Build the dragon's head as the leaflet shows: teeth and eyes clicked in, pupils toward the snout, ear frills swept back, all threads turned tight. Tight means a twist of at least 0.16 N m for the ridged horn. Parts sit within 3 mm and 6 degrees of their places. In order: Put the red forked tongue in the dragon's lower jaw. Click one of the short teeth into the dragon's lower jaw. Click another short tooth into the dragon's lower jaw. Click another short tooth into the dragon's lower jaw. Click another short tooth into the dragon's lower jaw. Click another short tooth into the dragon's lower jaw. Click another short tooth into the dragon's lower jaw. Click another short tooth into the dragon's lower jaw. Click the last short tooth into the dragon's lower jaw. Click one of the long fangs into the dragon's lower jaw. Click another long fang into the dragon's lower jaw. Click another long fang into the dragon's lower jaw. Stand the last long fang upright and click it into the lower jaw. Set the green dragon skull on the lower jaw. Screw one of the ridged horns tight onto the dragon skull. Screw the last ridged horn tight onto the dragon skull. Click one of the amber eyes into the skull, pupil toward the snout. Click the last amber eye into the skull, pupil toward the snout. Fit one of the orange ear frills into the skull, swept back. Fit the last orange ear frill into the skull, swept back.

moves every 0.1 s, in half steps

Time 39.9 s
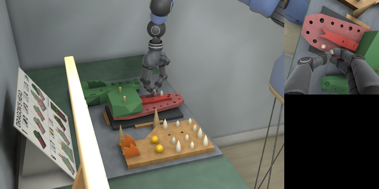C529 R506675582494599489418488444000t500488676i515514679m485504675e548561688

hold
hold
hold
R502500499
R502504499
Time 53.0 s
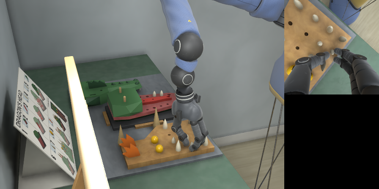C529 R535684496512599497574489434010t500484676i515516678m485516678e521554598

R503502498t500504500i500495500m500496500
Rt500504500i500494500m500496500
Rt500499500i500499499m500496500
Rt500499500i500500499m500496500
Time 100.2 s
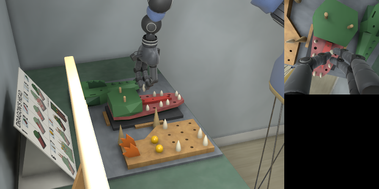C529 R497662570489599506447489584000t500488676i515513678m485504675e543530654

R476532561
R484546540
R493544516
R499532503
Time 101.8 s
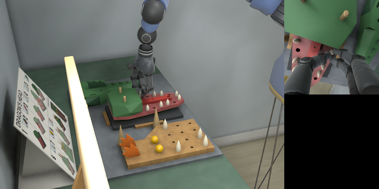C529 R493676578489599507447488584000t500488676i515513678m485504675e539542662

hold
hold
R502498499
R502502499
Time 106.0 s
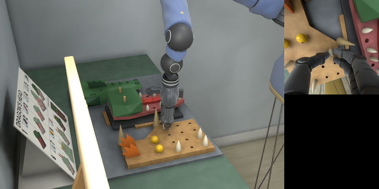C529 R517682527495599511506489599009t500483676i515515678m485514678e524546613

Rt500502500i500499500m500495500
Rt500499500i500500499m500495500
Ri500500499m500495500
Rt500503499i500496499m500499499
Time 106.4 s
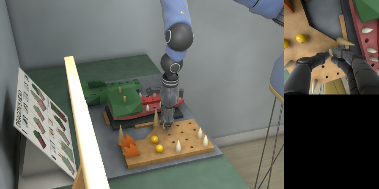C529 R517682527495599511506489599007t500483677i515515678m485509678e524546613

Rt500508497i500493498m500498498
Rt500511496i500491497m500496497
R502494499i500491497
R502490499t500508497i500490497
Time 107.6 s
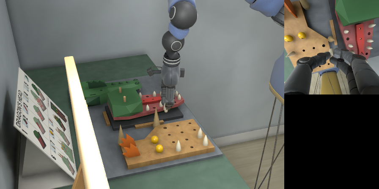C529 R519665537494599511500489599000t500487676i515514679m485504675e532534626

R517480602502480499500e529490604
R517490602502478499500e530498605
R518498601502478499500e533504606
R518498601502480499500e538506603
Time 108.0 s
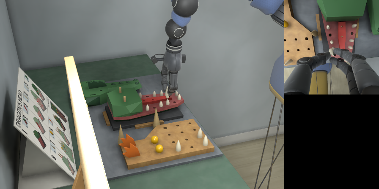C529 R522663559492599510484489598000t500487676i515514679m485504675e539533649

R517500595502482499500e539510600
R516502586502484499500e537514590
R513514564502490499500e523520566
R510528543502494499500
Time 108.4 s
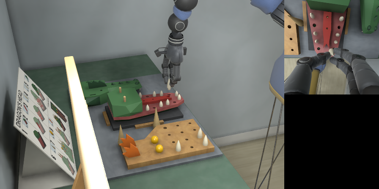C529 R525664578492599509473489596000t500487676i515514679m485504675e546535667

R505532520t500506498i500488495
R503528505
R502516499501500502500
hold
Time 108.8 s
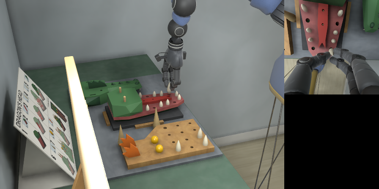C529 R525670581492599509472489595001t500486676i515514678m485504675e545539669

hold
hold
R502502499
R502506499
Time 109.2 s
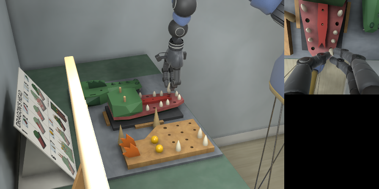C529 R525671581491599509472488595001t500486676i515514678m485504675e545539669

R502506499
R502504499
R503504498
R503504498
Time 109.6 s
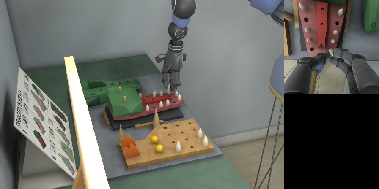C529 R525672581491599509472488595001t500486676i515514678m485504675e544540669

hold
hold
hold
R501500497
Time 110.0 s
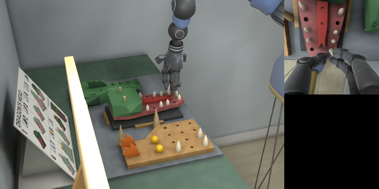C529 R525673581491599509472489595001t500486676i515514678m485504675e544541669

R501504497
R502508499
R503508498
R503508498
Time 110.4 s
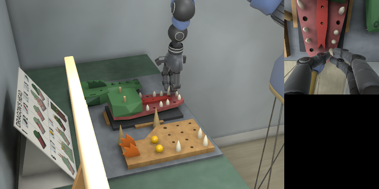C529 R525675581491599509472488595000t500486676i515514678m485504675e543542669

R503508498
R503508498
R503510498
R502512499
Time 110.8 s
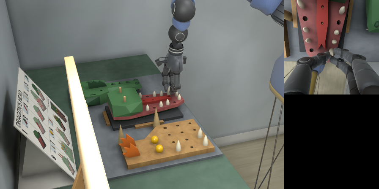C529 R525675581491599509472488595000t500487676i515514678m485504675e542543668

hold
hold
R503494501t500504499i500491497e505494504
R503476498t500501500i500497499
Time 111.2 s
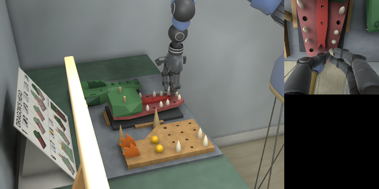C529 R525675581491599509472489595001t500486676i515514678m485504675e543542669

R502460485t500500499i500501500m500501500
R504450467500504500500t500499499i500503500m500503500
R505462439500508500500t500496500i500505500m500504500
R505480415502510499500t500492501i500507500m500513502e470482418
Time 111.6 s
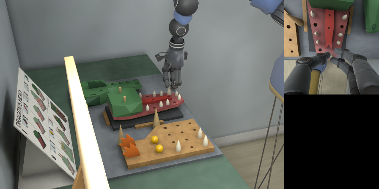C529 R525667572492599509475489596005t500484675i515517678m485507675e543537663

R503492400502512499500t500493501i500505500m500513502e462488402
R502496394500516500500t500494501m500512502e462494402
R503498393498518501500e465500402
R505498395498518501500e469504402
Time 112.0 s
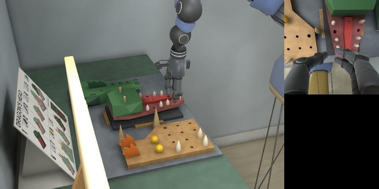C529 R525667550493599511487488598021t500478677i515521678m485520677e535534640

R505498395500518500500m500502501e472508403
R505498395500518500500e475510403
R503498393498520501500e479510403
R503498393498520501500e483512405
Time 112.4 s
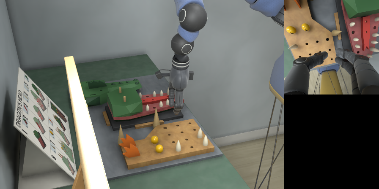C529 R526667528495599512501488599022t500477677i515521678m485522678e530535618

R503498393498518501500e486514406
R505500395498518501500e490516406
R505502395498516501500e504498397
R504508397498514501500e515488393
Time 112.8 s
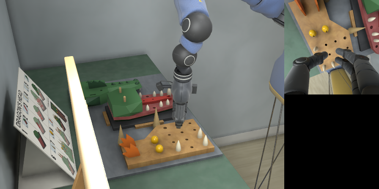C529 R526668505497599513514488598022t500477677i515521678m485522678e529536596

R502518410498512501500e508504409
R503534431498510501500
R502550457
R501556478498502501500
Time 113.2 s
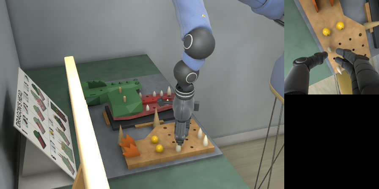C529 R526676493497599513520488597022t500477677i515521678m485522678e529539580

R502546492
R503532498
R503514498
hold
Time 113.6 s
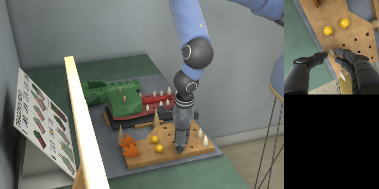C529 R527682492497599512520489597022t500477677i515521678m485522678e527545577

R502498499
hold
hold
hold
R502500499t500505500i500495500m500495500
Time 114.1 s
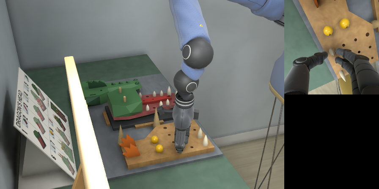C529 R526682492497599512520489597022t500477677i515521678m485522678e527545578

hold
Rt500505500i500495500m500495500
R502498499t500505500i500495500m500495500
Rt500505500i500495500m500495500
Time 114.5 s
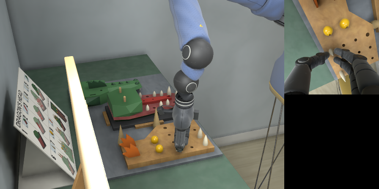C529 R526682492497599512520489597011t500483677i515516678m485516678e527545578

Rt500505500i500495500m500495500
Rt500500499i500500499m500495500
Rt500499500m500495500
Rt500502499i500498499m500498499
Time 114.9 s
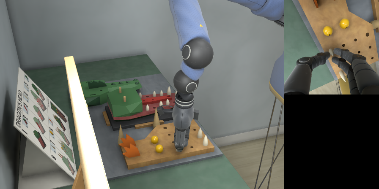C529 R526682492497599512520489597006t500484677i515515678m485510678e527545578

Rt500506498i500495499m500498498
Rt500510497i500492498m500496498
Rt500511496i500490497m500495498
R502494499
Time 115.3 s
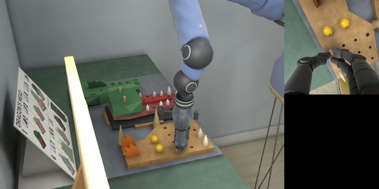C529 R526682492497599512520489597001t500488676i515515679m485506676e527545578

R502490499i500489496
R503484498t500508497
R503476498
R502458503
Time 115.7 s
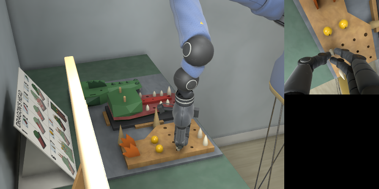C529 R526679492497599512520489597000t500488676i515516679m485504676e528543579

R502444511
R503442533500504500500e513462537
R504452558502508499500
R505468583502512499500
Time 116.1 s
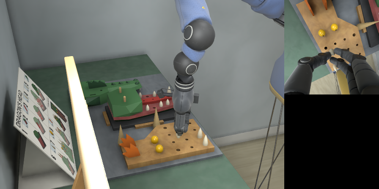C529 R527669499497599512522489597000t500488676i515516679m485504676e530535587

R504484600500514500500
R504492607500516500500
R505496609502518499500e502496601
R506498608502518499500
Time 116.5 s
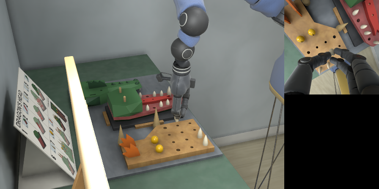C529 R527667522498599512533489594000t500488676i515516679m485504676e530533609

R508496607502518499500
R506496608502518499500
R505498606502518499500e518504601
R504498600503516501500e522502594
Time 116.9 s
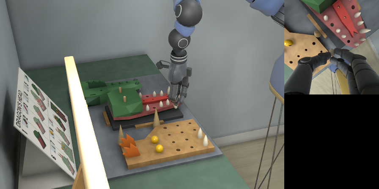C529 R528667545500599512546489588000t500488676i515516679m485504676e533534633

R506496587503512501500e522504583
R505500571502508499500e518508569
R503504552502506499500
R503514528
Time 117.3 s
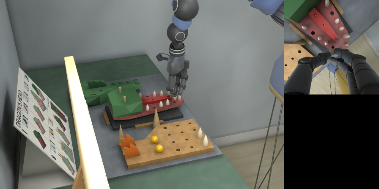C529 R528667561501599512552489585000t500488676i515516679m485504676e537535648

R502520508
R502514499
hold
hold
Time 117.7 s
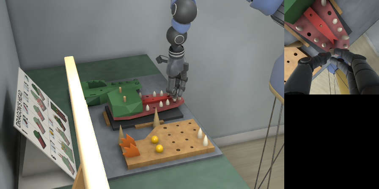C529 R528670563501599513552488585000t500488676i515516679m485504676e536537648

hold
R502502499
R500506500t500507497i500488495
R502508499
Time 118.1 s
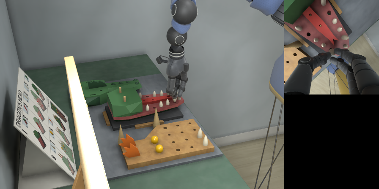C529 R528671563501599513552488585000t500488676i515516679m485504676e536537648

R502506499
R503504498
R503504498
hold
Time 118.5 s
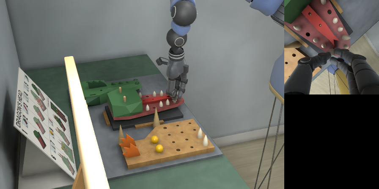C529 R528673563501599513552489585000t500488676i515515678m485504676e535539648

hold
hold
R501500497
R501504497
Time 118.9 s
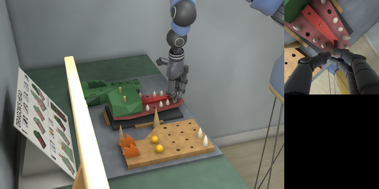C529 R528673563501599513552489585000t500488676i515515678m485504676e535539648

R502506499
R502508499
R502508499
R502508499
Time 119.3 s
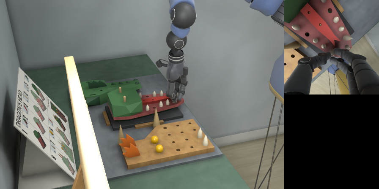C529 R528675563501599513552489585000t500488676i515515678m485504676e534540648

R502510499
R502512499
R503512501
hold
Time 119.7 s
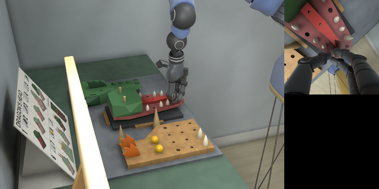C529 R528675563501599513552489585000t500489676i515516678m485504676e534541647

R503510501
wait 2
R503494501t500503499i500494499
R503476501t500499500i500499500e512484509
R503460498t500499500i500501500m500502500
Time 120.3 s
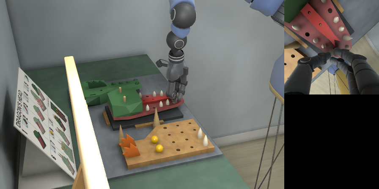C529 R528674563501599513552488585000t500487676i515516678m485504676e535539648

R505448492500502500500t500498499i500503499m500503500
R511462475500510500500t500493500i500508500m500511501
R516482453500520500500t500491500m500514502
R524496427500534500500t500492501i500503501m500513502e477504439
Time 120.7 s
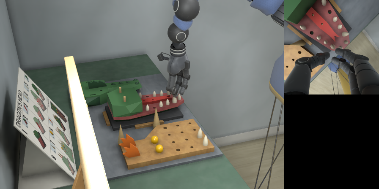C529 R530667558502599512558489581013t500482676i515521678m485513676e536535645

R529498408500546500500e472508426
R534498405500554500500m500504501e472516426
R532498409500558500500e474522434
R532498413500560500500e476524440
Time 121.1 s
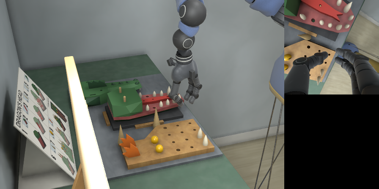C529 R536667539506599511584489553021t500478676i515521679m485521678e531537629

R529500413498560501500e478526443
R530498410498558501500e479528442
R532500409499554498500e479528442
R528498418499544498500
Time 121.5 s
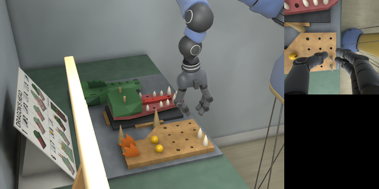C529 R542667520510599508598489514021t500478677i515521679m485521678e526541615

R524502435498532501500
R516518457498518501500
R509534476498508501500
R504550491500504500500
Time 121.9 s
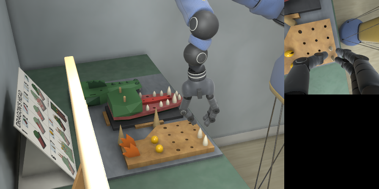C529 R546671510511599506599489498021t500478677i515521679m485521678e524546606

R502558496
R503550498e487534494
R503536498e492522498
R503516498
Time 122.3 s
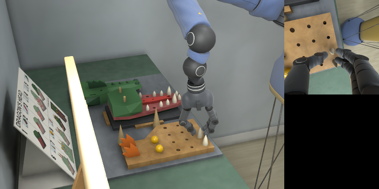C529 R545681510512599506599489497021t500478677i515521679m485521678e521553604

hold
R502498499
hold
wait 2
R502498499t500505500i500494499m500495500
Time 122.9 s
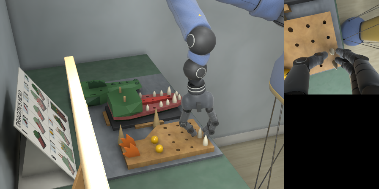C529 R546682510511599506599489497021t500478677i515521679m485521678e521554604

R502500499
Rt500505500i500494500m500495500
Rt500505500i500495500m500495500
Rt500505500i500496500m500495500
